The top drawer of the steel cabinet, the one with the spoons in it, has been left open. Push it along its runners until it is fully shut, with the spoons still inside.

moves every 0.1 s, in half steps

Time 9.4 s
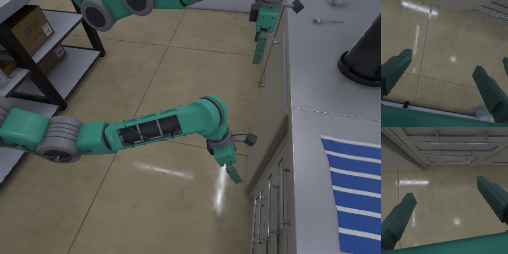C555 R532660323540591491502489401104e414619322 L550611400500600500479500402104e462573422

hold
hold
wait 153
done
